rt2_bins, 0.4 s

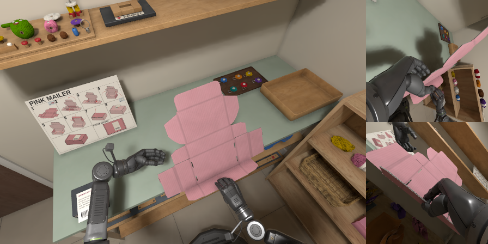R 380 -61 812, 80 11 -59, 56 24 79, 0, tips 16 34 123, 21 48 125, 5 46 123, -12 47 122, -27 49 109. L 499 159 976, -36 -93 -8, -81 27 52, 36, tips 15 -21 125, 21 -72 125, 4 -73 125, -12 -73 122, -27 -75 109. Base. Camera 169 130 1640, 58 -13 -80, -28 -96 -4

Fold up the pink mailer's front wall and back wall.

0 128 129 126 130 120 129 255 128 128 128 128 128 128 128 128 128 128 128 128 128 128 128 129 125 126 125 134 133 160 128 128 128 128 128 128 128 128 128 128 128 128 128 128 128 128 128 128
